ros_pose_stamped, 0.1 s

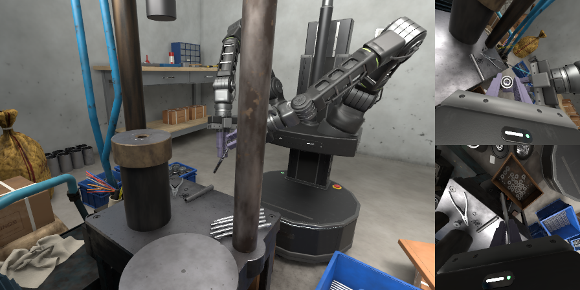R 503 -187 119, 24 16 -96, -83 54 -12, 11. L 531 -133 189, 24 -83 -51, -68 -52 52, 31. Camera 1205 271 432, -78 -54 -31, -57 82 2
right_pose: {position: {x: 0.5030, y: -0.1868, z: 0.1189}, orientation: {x: -0.478, y: 0.866, z: 0.014, w: 0.146}}
right_gripper: {position: 0.0111}
left_pose: {position: {x: 0.5311, y: -0.1333, z: 0.1887}, orientation: {x: 0.825, y: -0.273, z: 0.283, w: 0.407}}
left_gripper: {position: 0.0306}

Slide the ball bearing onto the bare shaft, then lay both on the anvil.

right_pose: {position: {x: 0.5029, y: -0.1869, z: 0.1193}, orientation: {x: -0.478, y: 0.866, z: 0.014, w: 0.146}}
right_gripper: {position: 0.0000}
left_pose: {position: {x: 0.5262, y: -0.1371, z: 0.1789}, orientation: {x: 0.824, y: -0.274, z: 0.283, w: 0.407}}
left_gripper: {position: 0.0014}
